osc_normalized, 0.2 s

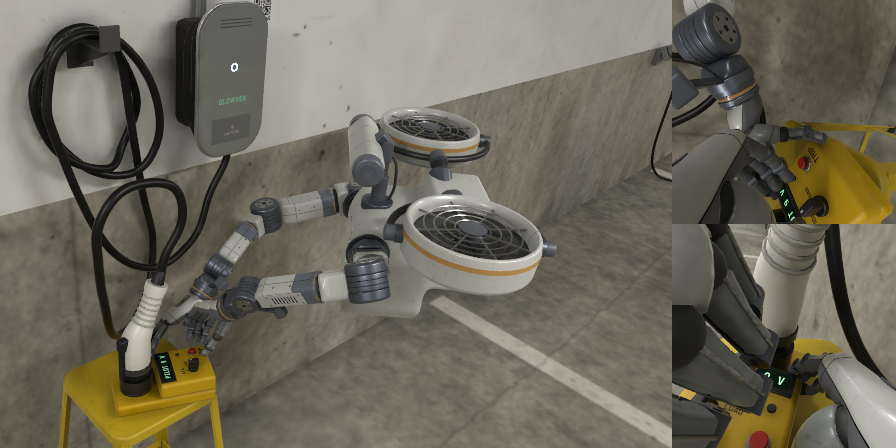R 484 245 715, -12 45 -89, 93 35 6, 96, tips 16 -21 118, 22 114 120, 5 115 121, -12 106 122, -28 103 103. L 422 294 788, 37 21 -90, -37 93 7, 34, tips 15 -22 125, 21 -71 126, 4 -71 126, -13 -72 121, -27 -74 110. Camera 264 1474 1770, -8 -88 -48, -99 2 12

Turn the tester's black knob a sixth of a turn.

[0.000, 0.000, 0.000, 0.000, 0.000, 0.000, -1.00, 0.000, 0.000, 0.000, 0.000, 0.000, 0.000, 0.000, 0.000, 0.000, 0.000, 0.000, 0.000, 0.000, 0.000, 0.000, 0.023, 0.009, -0.079, -0.002, 0.010, 0.007, 0.29, 0.000, 0.000, 0.000, 0.000, 0.000, 0.000, 0.000, 0.000, 0.000, 0.000, 0.000, 0.000, 0.000, 0.000, 0.000]
